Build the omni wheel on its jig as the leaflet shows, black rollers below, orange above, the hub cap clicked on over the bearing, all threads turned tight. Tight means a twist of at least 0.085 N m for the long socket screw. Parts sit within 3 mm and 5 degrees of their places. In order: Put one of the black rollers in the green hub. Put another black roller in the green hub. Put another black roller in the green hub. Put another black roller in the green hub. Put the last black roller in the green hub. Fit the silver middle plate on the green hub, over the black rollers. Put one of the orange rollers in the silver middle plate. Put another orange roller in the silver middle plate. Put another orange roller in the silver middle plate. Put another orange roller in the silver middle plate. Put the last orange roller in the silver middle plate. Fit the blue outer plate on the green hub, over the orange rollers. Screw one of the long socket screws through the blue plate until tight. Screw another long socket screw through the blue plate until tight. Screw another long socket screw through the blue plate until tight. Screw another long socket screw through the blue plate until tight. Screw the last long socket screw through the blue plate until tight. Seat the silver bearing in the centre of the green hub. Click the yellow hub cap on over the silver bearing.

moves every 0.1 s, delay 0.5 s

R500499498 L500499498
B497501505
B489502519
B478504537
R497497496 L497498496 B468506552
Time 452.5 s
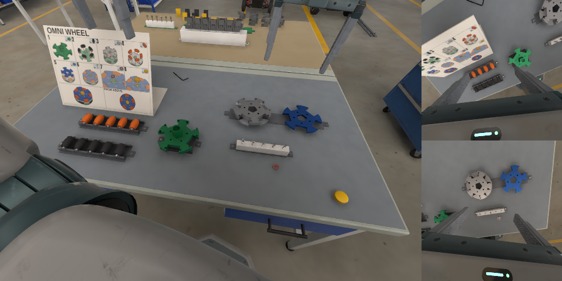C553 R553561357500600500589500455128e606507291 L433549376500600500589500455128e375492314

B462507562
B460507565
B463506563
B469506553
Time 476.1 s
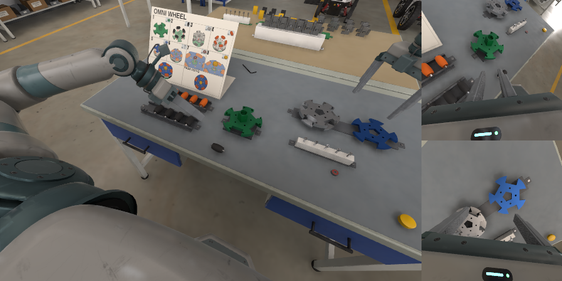C553 R637600363500600500533500406128e634534277 L492604352568574498538462416035e366568328

L519501480506517505500e534493528
L517502481506517506500e533491527
L514501483507517506500e533486525
L512501485507516507500e533484524
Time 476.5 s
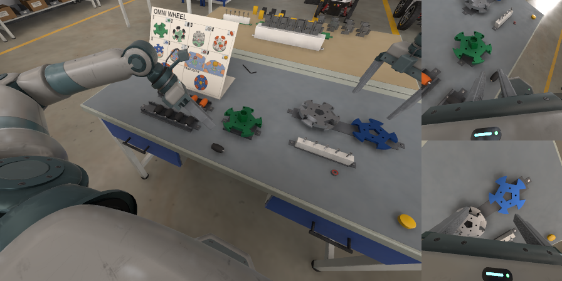C553 R637600363500600500533500406128e634534277 L501606345564576487522466409035e376571337

L509501487507516507500e532481522
L507501488508515508500e532479521
L505500490508514508500e531477519
L503500492508514508500e529475517
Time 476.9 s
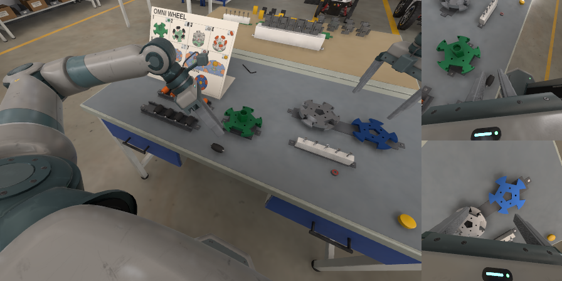C553 R637600363500600500533500406128e634534277 L507607339556580480504473404035e387569347

Re497500504 L501500493508513508500e528475514
L500499496508513508500e526474513
L498499497508512508500e525475511
Re498502503 L497500499508511509500e524475509
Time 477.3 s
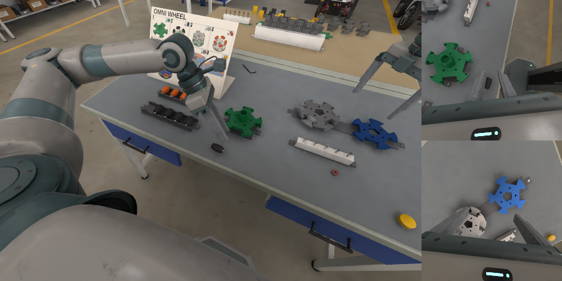C553 R636600363500600500533500406128e634534277 L511608334545586477488481403035e397563354

L496498500508510509500e524473508
L495499501508509508500e522473506
L494498502507508508500e518476505
L493497503507508508500e517476504
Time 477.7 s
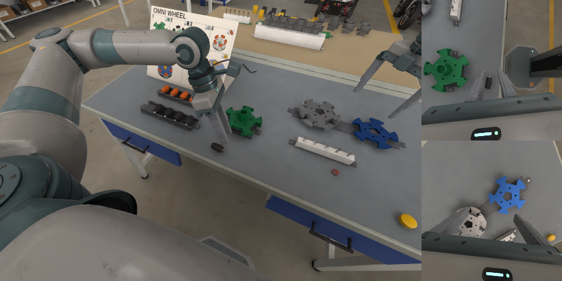C553 R636599363499600500533500406128e633533277 L512607332533592479474488404035e406554359

L493497503506507507500e517477502
L494497504506507507500e515479502
L494496504506506507500e514481502
L494496504506505506500e513482501
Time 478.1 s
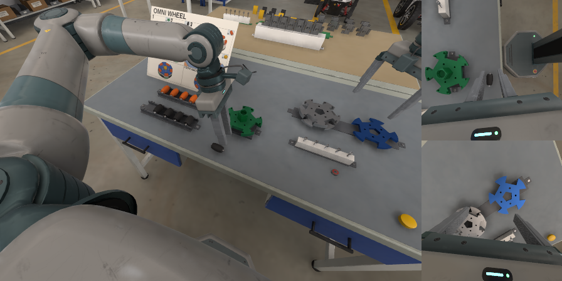C553 R636599363500600500533500406128e633533277 L510607332521596485463494408035e414544362

L494496504505504505500e510484500
L494497504504504505500e510484499
L494497504504503505500e508488500
L495497503503503504500e508488499
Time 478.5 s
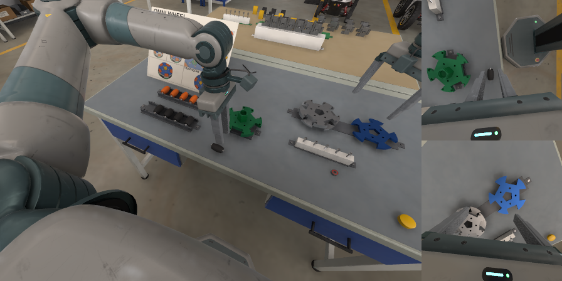C553 R636600363500600500533500406128e633533277 L508607334512599490455497411035e419537363

L496497502503502503500
L497497501
L498498501502501501500
hold
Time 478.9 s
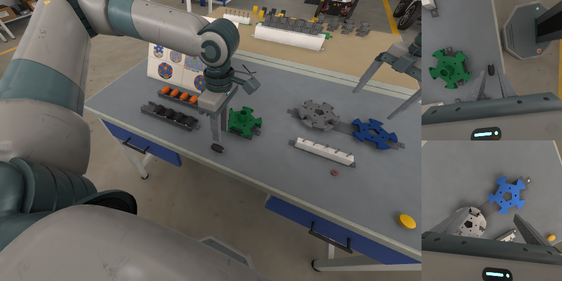C553 R636600363500600500533500406128e633533277 L506606335505600496450499413035e422531363

hold
L500499499500500501500
hold
hold
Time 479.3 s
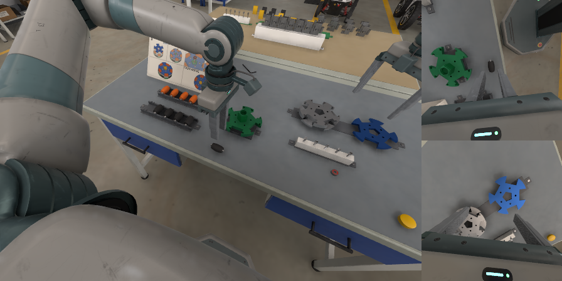C553 R636600363500600500533500406128e633533277 L505605336501600499448500415035e424527363

hold
L499503499
L499509499
L499519499
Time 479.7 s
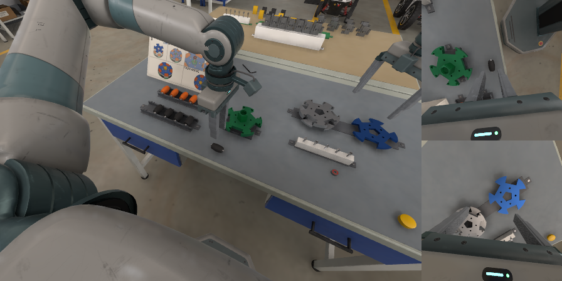C553 R636600363500600500533500406128e633533277 L505605337500600500447500415035e425527363

L500528500500501500500
L500532500
L500531500e505518504
L500523499500501499500
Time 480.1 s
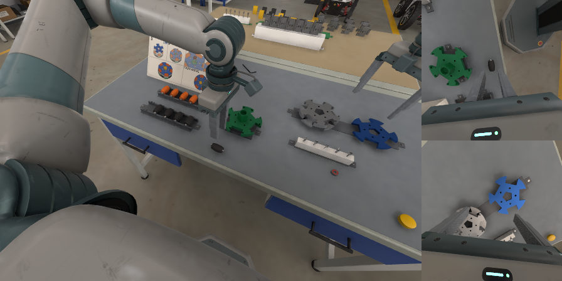C553 R636600363500600500533500406128e633533277 L505606337500600500447500415035e425527363

L500515499
hold
L499502499
hold
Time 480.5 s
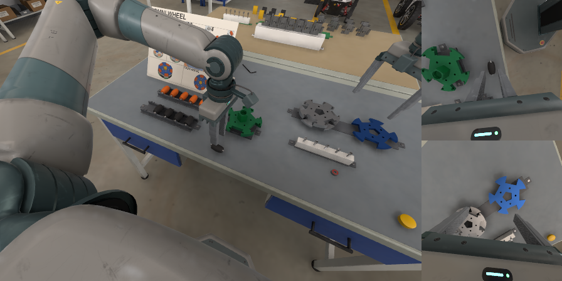C553 R636600363500600500533500406128e633533277 L505615337499600500447499415035e426532364

hold
L500501499
L500504499501501500500
L500506499
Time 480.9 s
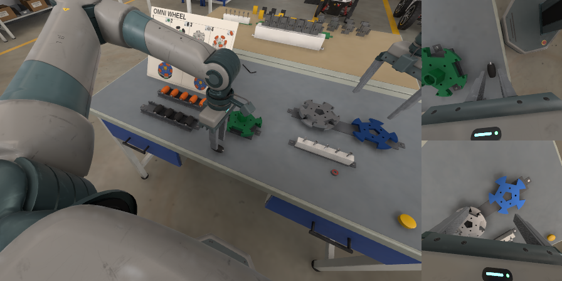C553 R636600363500600500533500406128e633533277 L505620337500600500446500416035e426536365

L500508499
L500510499
L500513499
L500513499
L500510499
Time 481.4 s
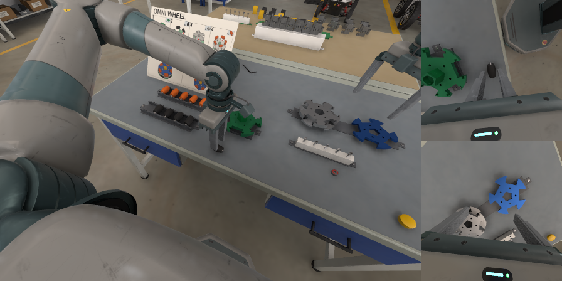C553 R636600363500600500533500406128e633533277 L505621337500600500446500416035e426536365

L500505499500500500500
L500501499500500500465
hold
hold
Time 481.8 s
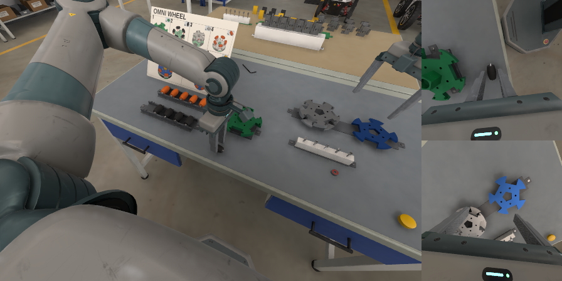C553 R636600363500600500533500406128e633533277 L505625337500600500445500416035e427538365

hold
hold
L499497499
L499494499
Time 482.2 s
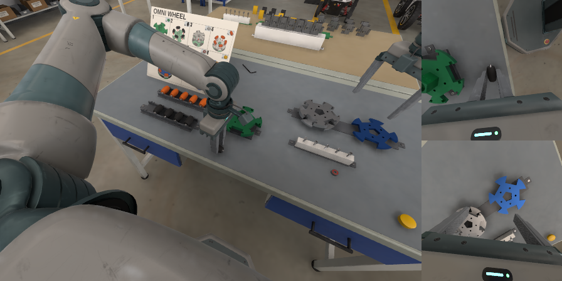C553 R636600363500600500533500406128e633533277 L505627337500600500445500416025e428540365

L500488499501497500500
L502482500502493499500
L507473503505483498500
L514467506507473497500
L527463512511463497500e529470501
L539464517513457497500e550467500
L551470523514454499500
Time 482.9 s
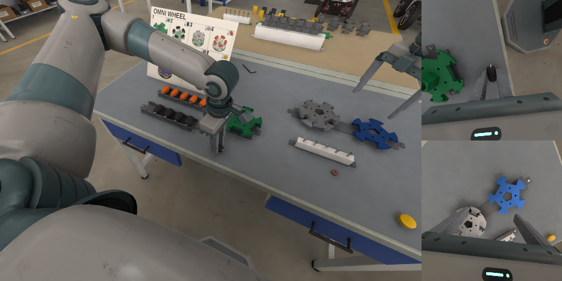C553 R636600363500600500533500406128e633533277 L505626337500600500446500416025e427539365

L557480526515453500500
L557492526515452502500
L553502524515453504500
L542511519514457505500
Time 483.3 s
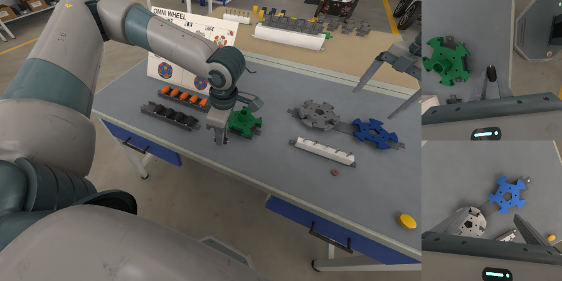C553 R636600363500600500533500406128e634533277 L509616339502600508471508405025e431533365

L530516513512463505500e567510486
L517516508508474504500e544510490
L507512504505484502500
L501506501502492501500
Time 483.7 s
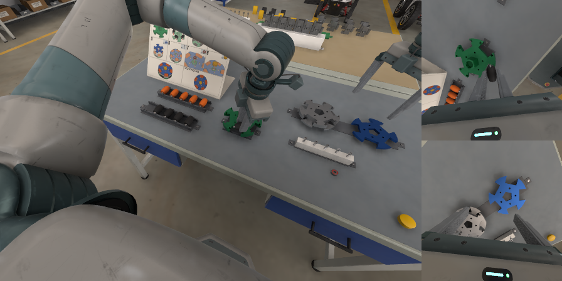C553 R636600363500600500533500406128e633533277 L527608348492597523524525406025e456524364

L499502500
hold
hold
hold
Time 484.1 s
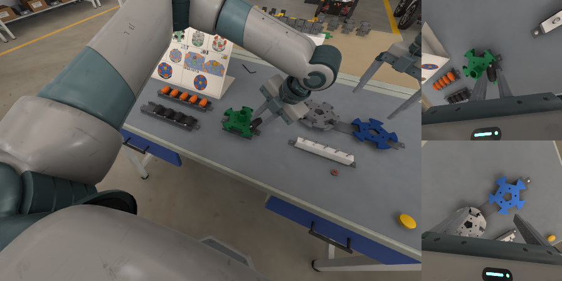C553 R636600363499600500533500406128e633533277 L539613353474592529561539431025e480526360

hold
L499499500
hold
hold
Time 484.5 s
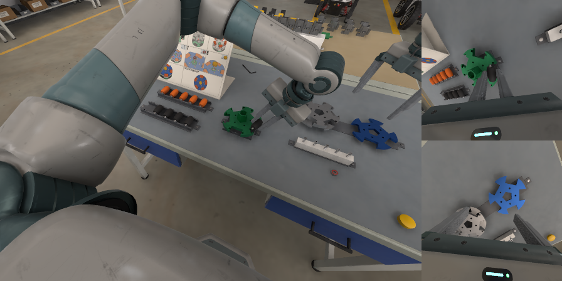C553 R636600363499600500533500406128e633533277 L540615354471591529565541436025e483527359

L498500500
L498501501
L498503501
L499504500
L499506499
L499508499
L499510499
L499511499
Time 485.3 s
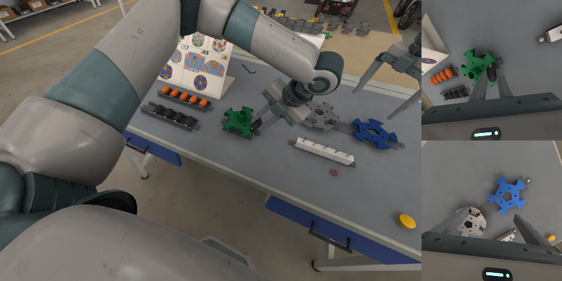C553 R636600363499600500533500406128e633533277 L540615354471591529565541436025e482527359

L499509500
L499506500
hold
hold
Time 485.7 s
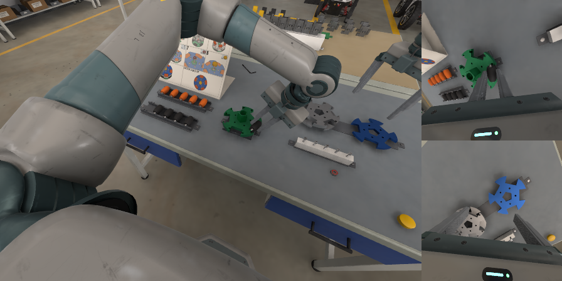C553 R636600363499600500533500406128e633533277 L540618354471591529565541436025e483529359

hold
L498501500500500499510
hold
hold
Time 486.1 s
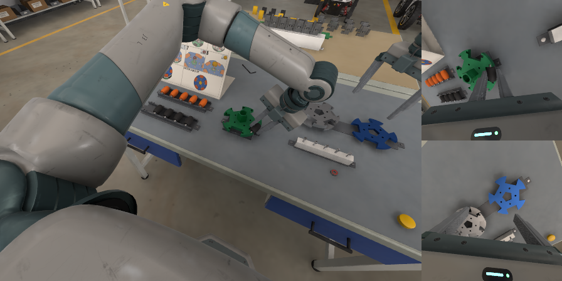C553 R636600363499600500533500406128e633533277 L540621354470591528565541436025e483531360

hold
L499498499
L500496499
L501493498
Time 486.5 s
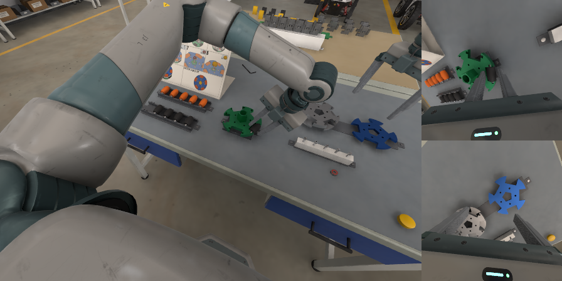C553 R636600363499600500533500406128e633533277 L540621354471591528565541436035e483531360

L502487496
L502481494
L494474496498498498500
L483469499497496497500
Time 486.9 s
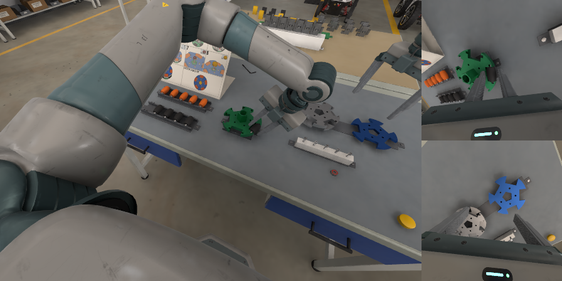C553 R636600363499600500533500406128e633533277 L540621354471591528565540436035e483531360

L462469506496495495500e449482510
L445473513495494494500e431485512
L432481519494494494500e414493513
L427488523494494494500e409500509
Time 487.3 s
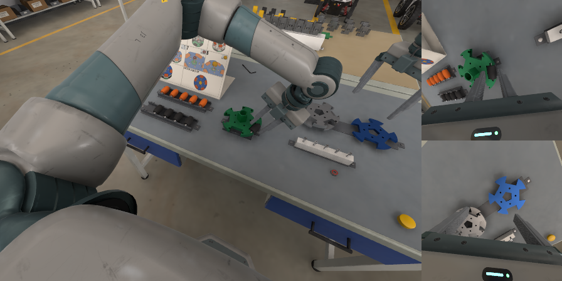C553 R636600363499600500533500406128e633533277 L540617353471591528565540436035e483529359

L424495524494494494500
L424499525495493494500
L424502525495493494500
L425504525495494494500e410517484
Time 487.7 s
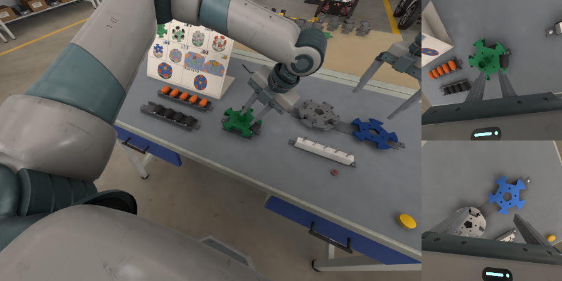C553 R636600363499600500533500406128e633533277 L528607355475594523571533438035e468523362

L425506525495494494500e414518478
L425508526496494494500
L426510526496494494500
L427512526496494494500
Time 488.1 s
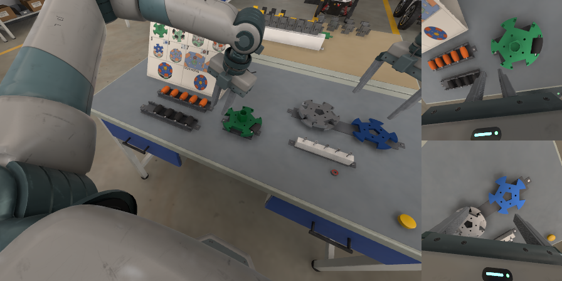C553 R636600363499600500533500406128e633533277 L503605364482597514578523441035e436524364

L430515525496493494500
L434517523497493494500
L445519519497494495500e460517471
L457518515498496495500e474512479
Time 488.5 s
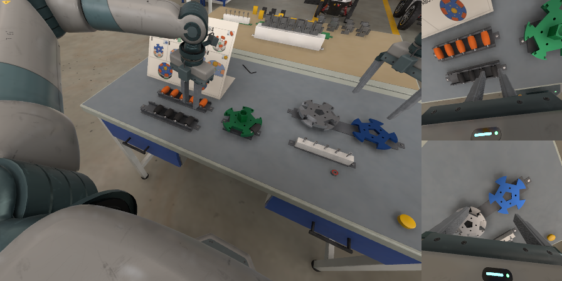C553 R636600363500600500533500406128e634533277 L477608373489599508583514446035e405530357

L473515509499497497500
L485511505
L493506502
hold
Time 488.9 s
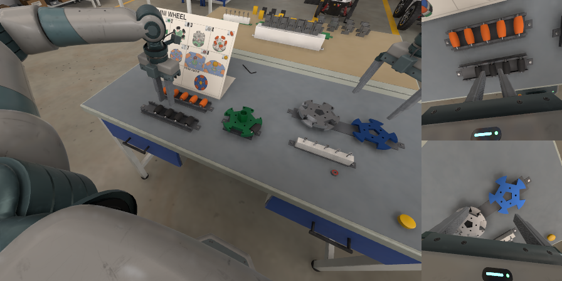C553 R637600363500600500533500406128e634533277 L454613382496600502588504452035e382539344

hold
hold
hold
hold
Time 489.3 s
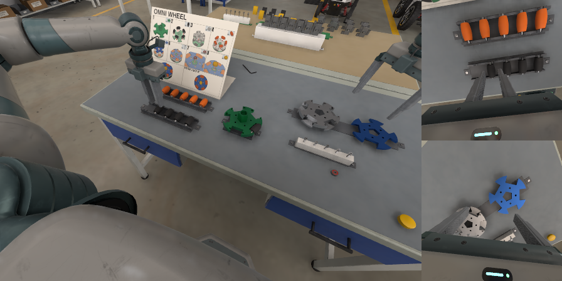C553 R637600363500600500533500406128e634534277 L444619385500600500589500455035e374543338

L502498498
hold
L502498498
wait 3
L500501498
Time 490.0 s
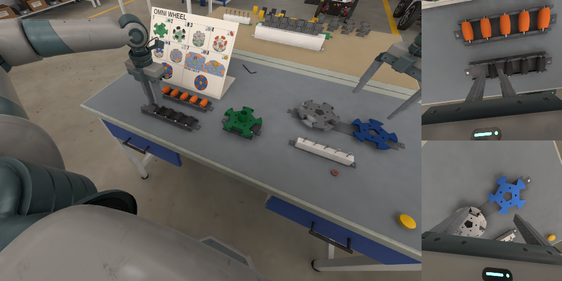C553 R637600363500600500533500406128e634534277 L444619385500600500589500455035e373543338

L500503498
L500505498
L500507498
L500510498
L500513498
L501512499
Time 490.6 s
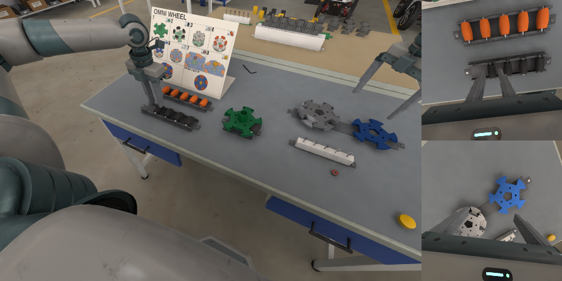C553 R637600363500600500533500406128e634534277 L444619385500600500589500455035e374543338

L501509499
L501505499
L500502499500500500465
hold
